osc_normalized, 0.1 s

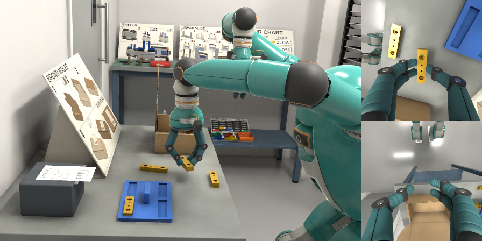R 365 -69 173, 0 0 -100, 0 100 0, 33, tips 0 -25 145, 12 25 146, -12 25 146. L 547 232 50, -3 -1 -100, 96 27 -4, 15, tips 0 16 145, 12 -16 146, -12 -16 146. Base. Camera 621 1230 451, -5 -96 -28, -100 4 5

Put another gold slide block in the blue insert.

[0.000, 0.000, 0.000, 0.000, 0.000, 0.000, 0.47, 0.000, 0.000, 0.000, 0.000, 0.000, 0.000, 0.000, 0.000, 0.000, 0.071, 0.116, -0.013, -0.003, 0.001, -0.091, 1.00, 0.000, 0.000, 0.000, 0.000, 0.000, 0.000, 0.000, 0.000, 0.000, 0.000, 0.000, 0.000]
